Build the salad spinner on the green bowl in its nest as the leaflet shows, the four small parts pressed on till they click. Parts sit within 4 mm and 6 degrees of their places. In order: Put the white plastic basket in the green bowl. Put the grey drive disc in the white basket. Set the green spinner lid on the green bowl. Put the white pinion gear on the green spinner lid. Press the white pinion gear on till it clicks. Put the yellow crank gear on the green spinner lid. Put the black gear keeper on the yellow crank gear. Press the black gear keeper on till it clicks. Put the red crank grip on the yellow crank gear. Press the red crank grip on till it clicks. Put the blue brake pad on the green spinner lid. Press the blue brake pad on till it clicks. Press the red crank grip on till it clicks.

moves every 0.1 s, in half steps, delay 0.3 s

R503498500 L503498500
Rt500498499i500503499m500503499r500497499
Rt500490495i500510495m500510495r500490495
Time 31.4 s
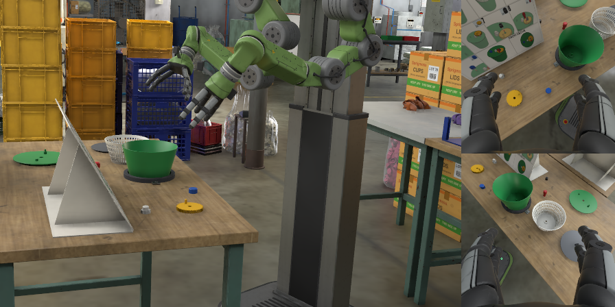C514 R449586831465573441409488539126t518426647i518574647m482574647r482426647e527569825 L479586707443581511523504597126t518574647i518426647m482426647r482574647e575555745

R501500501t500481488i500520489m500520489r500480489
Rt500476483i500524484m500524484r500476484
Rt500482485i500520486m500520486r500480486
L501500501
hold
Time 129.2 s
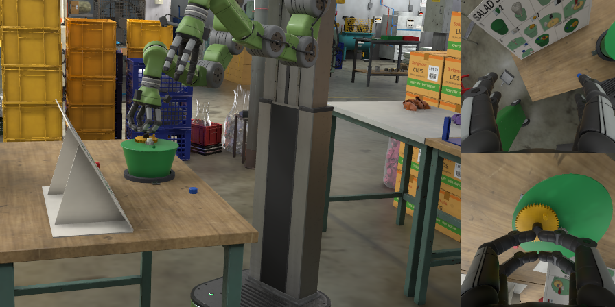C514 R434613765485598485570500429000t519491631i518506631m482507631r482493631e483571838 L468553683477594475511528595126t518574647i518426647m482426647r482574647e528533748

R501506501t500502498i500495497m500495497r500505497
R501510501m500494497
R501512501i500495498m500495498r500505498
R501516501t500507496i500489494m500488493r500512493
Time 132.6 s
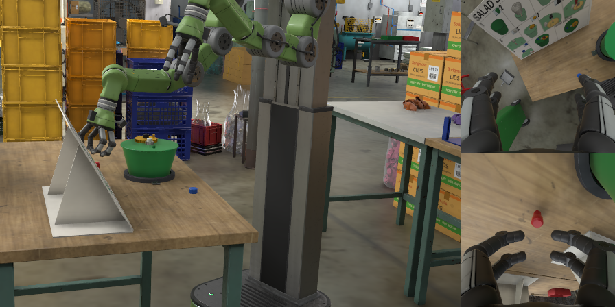C514 R396630757476594476571500429037t519473631i518527631m482527630r482473630e466569827 L468553683477594475511528595126t518574647i518426647m482426647r482574647e528533748

R499536499499498501500t500502499i500497499m500497499r500503499
R500532500t500505497i500490496m500491496r500509496
R501522501t500511495i500483492m500483492r500517492
R503510503t500498502i500501502m500501502r500499502
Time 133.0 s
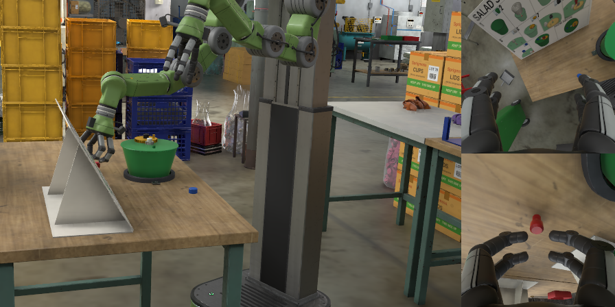C514 R395638756477594475571499430030t518478630i518524630m482524630r482476630e465569826 L468553683477594475511528595126t518574647i518426647m482426647r482574647e528533748

R503502503i500507504r500494504
Rt500493504i500509505
Rt500497501i500505502
Rt500505499i500497500m500497500r500503500
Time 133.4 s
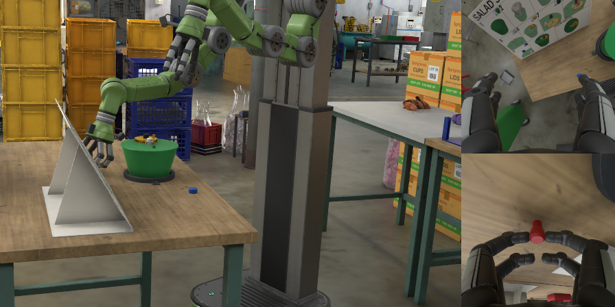C514 R396641756476594475571499430024t518479630i518519629m482518629r482482629e464570826 L468553683477594475511528595126t518574647i518426647m482426647r482574647e528533748

Rt500509499i500494499m500495500r500505500
hold
Rt500504500i500495500m500495500r500505501
Rt500497500i500499500m500495500r500505500
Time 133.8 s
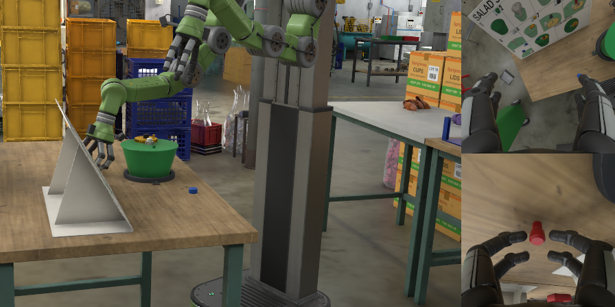C514 R396641756476594475571499430024t518481631i518521631m482520631r482480630e464570826 L468553683477594475511528595126t518574647i518426647m482426647r482574647e528533748

Rm500495500r500505500
Rm500495500r500505500
Rm500495500r500505500
Ri500501500m500495500r500505500
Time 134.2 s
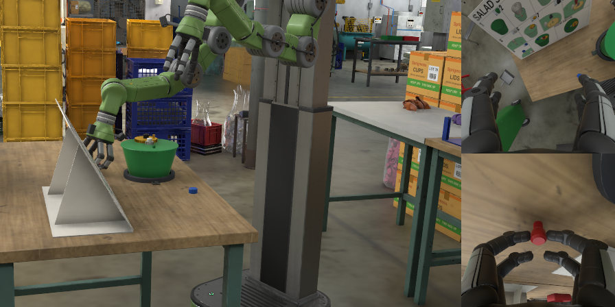C514 R396641756476594475571499430021t518482631i518519631m482514631r482486631e465570826 L468553683477594475511528595126t518574647i518426647m482426647r482574647e528533748

Rm500495500r500505500
Rm500495500r500505500
Rt500502500i500499500m500499500r500501500
Rt500505498i500494497m500496497r500504497
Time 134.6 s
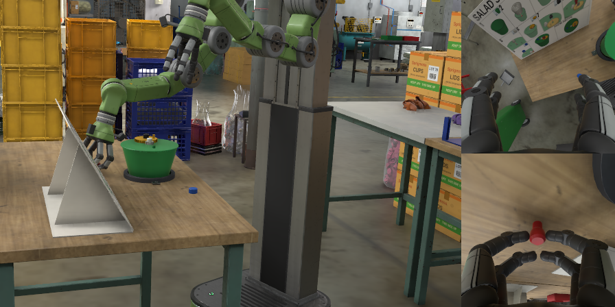C514 R396641756476594475571499430022t518481631i518519631m482509631r482491631e464570826 L468553683477594475511528595126t518574647i518426647m482426647r482574647e528533748

Rt500504500i500497500m500497500r500503500
Rt500502500i500499500m500499500r500501500
Rt500504499i500496499m500496498r500504498
Rt500506497i500491496m500492495r500508495
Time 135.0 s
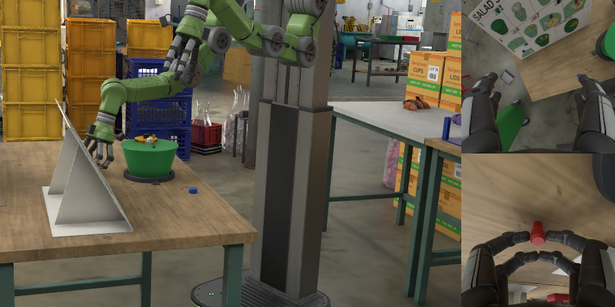C514 R396641756476594475571499430018t518483630i518518630m482507630r482494630e465570826 L468553683477594475511528595126t518574647i518426647m482426647r482574647e528533748

Rt500508496i500489494m500490493r500510493
hold
R501496501t500508497i500488495m500489494r500511494
R501490501
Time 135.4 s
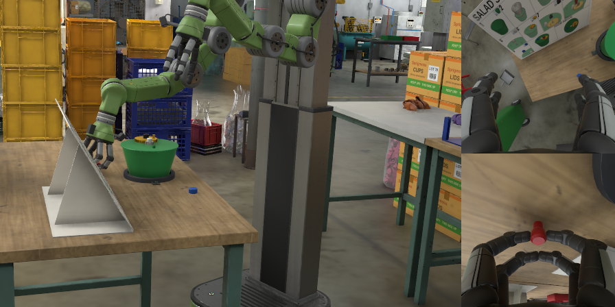C514 R396641756476594475571499430017t518484630i518517630m482506630r482494630e464570826 L468553683477594475511528595126t518574647i518426647m482426647r482574647e528533748

R500468503
R500444506t500507496
R501420513
R505402520
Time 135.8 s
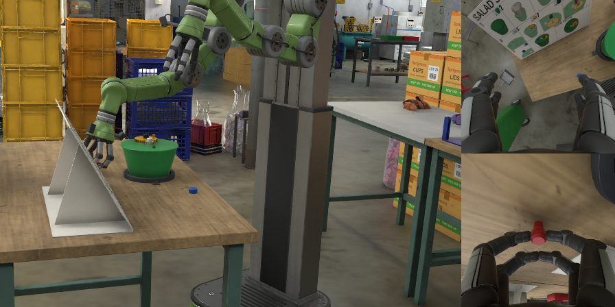C514 R396638756476594475571499430016t518485631i518517631m482506631r482495630e465570827 L468553683477594475511528595126t518574647i518426647m482426647r482574647e528533748

R522394521501498499500
R544400519
R570418517
R593442515
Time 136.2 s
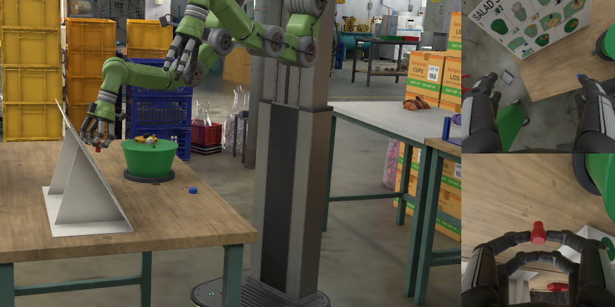C514 R397619759476594474572499430016t518485631i518517631m482506631r482495630e467569829 L468553683477594475511528595126t518574647i518426647m482426647r482574647e528533748

R608468515501498499500
R613490513
R603500514501498499500
R587502515
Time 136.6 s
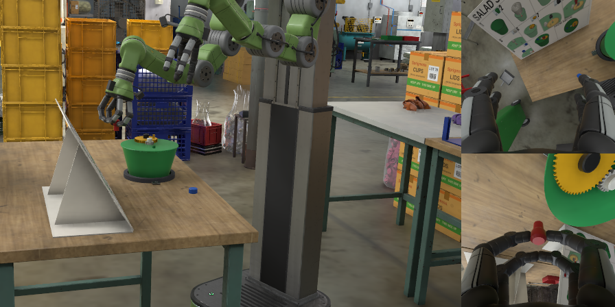C514 R416605763476594474572499431016t518485631i518517631m482506631r482495630e478571836 L468553683477594475511528595126t518574647i518426647m482426647r482574647e528533748

R566500513
R548498511
R527498505i500490495m500491494r500509494
Rt500504498i500493497m500494497r500506497
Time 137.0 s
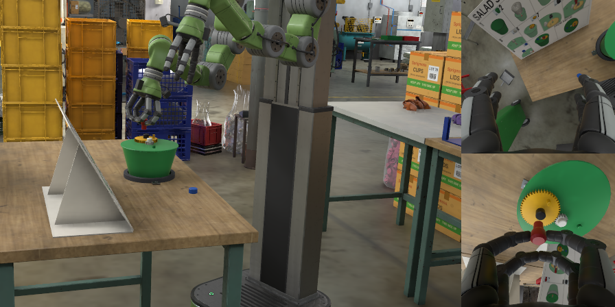C514 R435605765476594474573500431016t518485631i518517631m482506631r482495630e487573843 L468553683477594475511528595126t518574647i518426647m482426647r482574647e528533748

R503500503i500494498m500495497r500505497
R501500504501500499500
hold
R501498501
